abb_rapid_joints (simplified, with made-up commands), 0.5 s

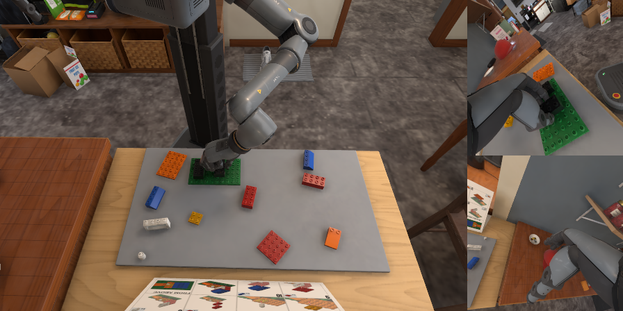R joints 97 40 -50 89 -112 102 -117, 526 43 476, 0 0 -100, 100 0 0, 96, tips 17 -13 122, 29 106 123, 6 107 125, -18 107 121. L joints -22 54 9 115 88 -72 -62, 383 379 51, 0 -1 -100, -41 91 -1, 25, tips 16 -26 123, 25 -68 125, 6 -68 124, -14 -43 56. Torso joints 753. Base. Camera 768 633 743, -51 -27 -81, -45 89 -2
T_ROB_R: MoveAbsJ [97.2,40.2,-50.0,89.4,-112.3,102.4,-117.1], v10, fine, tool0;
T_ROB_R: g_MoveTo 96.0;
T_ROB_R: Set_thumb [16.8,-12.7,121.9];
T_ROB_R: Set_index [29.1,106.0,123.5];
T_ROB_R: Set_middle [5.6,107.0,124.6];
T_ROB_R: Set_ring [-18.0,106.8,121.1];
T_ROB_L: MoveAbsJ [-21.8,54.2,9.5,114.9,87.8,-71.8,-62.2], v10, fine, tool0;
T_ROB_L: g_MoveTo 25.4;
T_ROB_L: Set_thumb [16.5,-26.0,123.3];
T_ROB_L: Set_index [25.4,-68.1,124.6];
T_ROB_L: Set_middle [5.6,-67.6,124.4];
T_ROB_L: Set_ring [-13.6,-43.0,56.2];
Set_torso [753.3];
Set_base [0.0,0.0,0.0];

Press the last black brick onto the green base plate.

T_ROB_R: MoveAbsJ [97.2,40.1,-50.0,89.3,-112.4,102.4,-117.2], v10, fine, tool0;
T_ROB_L: MoveAbsJ [-21.1,53.4,8.5,113.0,88.1,-71.5,-65.0], v20, fine, tool0;
T_ROB_L: g_MoveTo 10.6;
T_ROB_L: Set_thumb [20.2,-56.1,112.3];
T_ROB_L: Set_index [24.4,-52.1,119.7];
T_ROB_L: Set_middle [5.6,-51.5,118.2];
T_ROB_L: Set_ring [-13.5,-43.0,56.1];
